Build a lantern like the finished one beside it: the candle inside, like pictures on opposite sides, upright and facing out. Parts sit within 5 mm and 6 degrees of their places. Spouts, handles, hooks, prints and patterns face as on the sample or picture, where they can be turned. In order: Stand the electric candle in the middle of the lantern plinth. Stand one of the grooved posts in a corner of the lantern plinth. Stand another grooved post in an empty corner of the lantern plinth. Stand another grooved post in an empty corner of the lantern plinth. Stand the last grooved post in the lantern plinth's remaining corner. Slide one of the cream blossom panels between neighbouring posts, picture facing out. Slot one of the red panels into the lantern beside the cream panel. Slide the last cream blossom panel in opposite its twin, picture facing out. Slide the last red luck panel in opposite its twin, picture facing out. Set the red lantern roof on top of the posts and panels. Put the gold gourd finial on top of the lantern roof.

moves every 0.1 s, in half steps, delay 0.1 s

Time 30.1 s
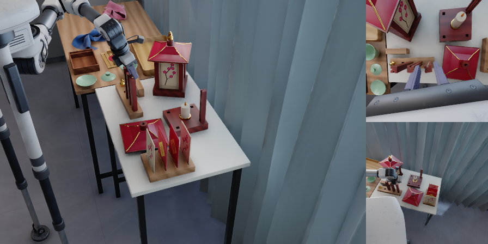C540 R452729590528594517553500415033e374672646

hold
hold
R500514500
R501528502499500498500
R501542502
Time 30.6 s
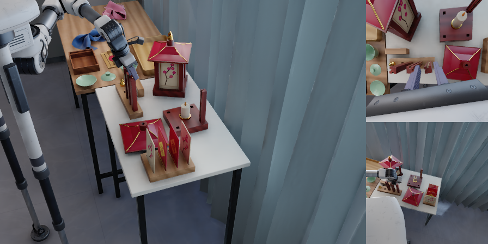C540 R452731590528594517553500415033e374672646

R501550502
R502544499e506528504
R500534500
R500518500
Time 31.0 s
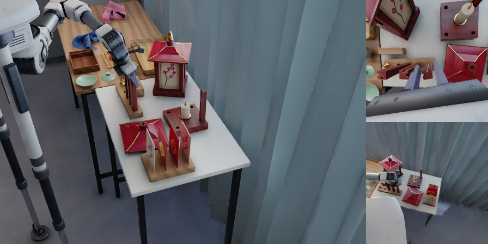C540 R452739590529594517553499415033e375678647

hold
hold
R500500500500500500467
hold
hold
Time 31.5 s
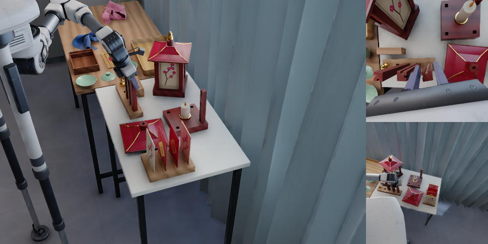C540 R452742590529594517553499415032e375679647

hold
hold
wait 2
R500492500
R500484500
